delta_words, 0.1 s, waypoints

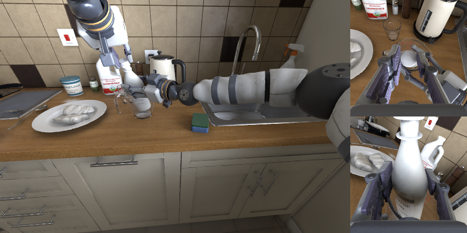R -153 158 482, -84 5 54, 47 -41 78, 54. L -158 63 432, -7 59 80, 98 -13 18, 27. Camera 321, 0 53 85, 100 0 0

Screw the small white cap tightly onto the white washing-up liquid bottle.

R up 1 tipnear 1 close 9 L right 2 down 6 away 2 tipaway 0 close 26
